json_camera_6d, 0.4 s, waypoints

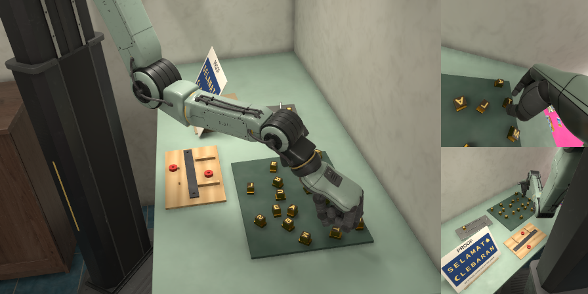R 261 170 967, 8 82 57, 88 20 -42, 13, tips 20 33 148, 20 79 150, 8 52 90, -13 48 79. Base. Camera 757, -8 -82 -56
{"arm": {"position": [0.261, 0.170, 0.967], "rotation": [0.461, -0.536, 0.707, 0.884, 0.205, -0.421], "gripper": 0.013, "thumb": [0.020, 0.033, 0.148], "index": [0.020, 0.079, 0.150], "middle": [0.008, 0.052, 0.090], "ring": [-0.013, 0.048, 0.079]}, "base": [0.000, 0.000, 0.000]}

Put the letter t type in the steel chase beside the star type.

{"arm": {"position": [0.262, 0.182, 0.976], "rotation": [0.461, -0.536, 0.707, 0.884, 0.204, -0.421], "gripper": 0.006, "thumb": [0.020, 0.039, 0.149], "index": [0.021, 0.073, 0.150], "middle": [0.007, 0.052, 0.089], "ring": [-0.013, 0.048, 0.079]}, "base": [0.000, 0.000, 0.000]}
